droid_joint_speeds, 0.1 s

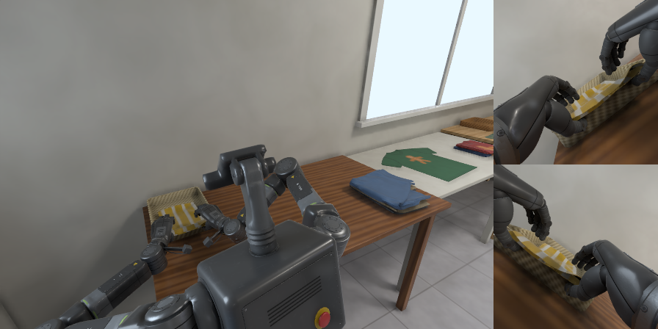R joints 115 25 -122 124 -3 -86 118, 573 -26 56, 72 13 -68, 67 12 73, 41, tips 15 19 124, 21 75 125, 4 75 126, -13 76 121, -28 79 109. L joints 75 53 -75 123 -9 -42 80, 592 93 55, 66 -32 -68, -61 30 -73, 42, tips 15 -19 124, 21 -75 125, 4 -75 125, -13 -76 122, -27 -79 109. Torso joints 129. Base. Camera -273 256 701, 77 -48 -41, -54 -84 -5

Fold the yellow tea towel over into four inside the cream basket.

[0.04, 0.01, 0.03, 0.03, 0.10, 0.02, -0.05, 0.66, 0.000, 0.011, 0.000, 0.000, -0.015, 0.000, 0.000, -0.017, 0.000, 0.000, -0.010, 0.000, 0.000, -0.018, 0.000, 0.06, 0.02, -0.03, 0.03, 0.12, -0.03, -0.05, 0.64, 0.000, -0.010, 0.000, 0.000, 0.015, 0.000, 0.000, 0.014, 0.000, 0.000, 0.015, 0.000, 0.000, 0.011, 0.000, 0.000, 0.000, 0.000, 0.00]
